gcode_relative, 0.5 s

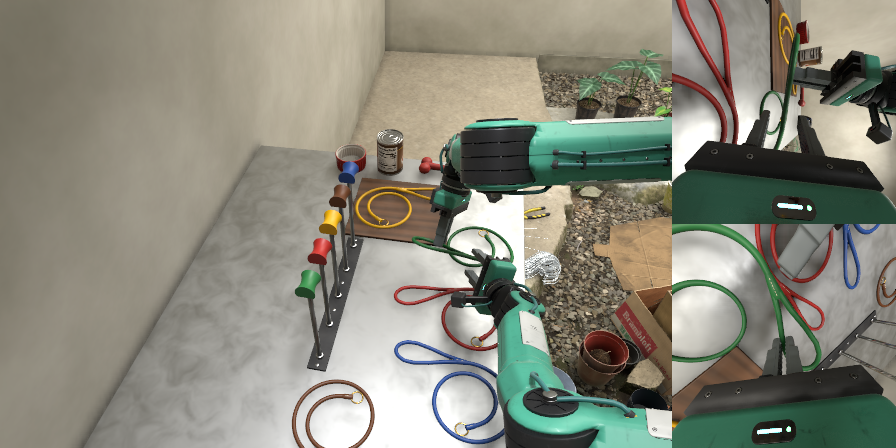R 508 -425 82, 23 40 -89, 46 76 46, 6. L 442 -351 85, 23 -91 -34, -25 -39 89, 41. Camera 633 416 942, 9 -72 -69, -100 -6 -7

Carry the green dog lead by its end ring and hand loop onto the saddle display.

T1 G91 G1 X0.2 Y-0.3 Z0.6 A0.0 B0.0 C0.0 S0.0
T2 G91 G1 X6.7 Y-27.6 Z-11.9
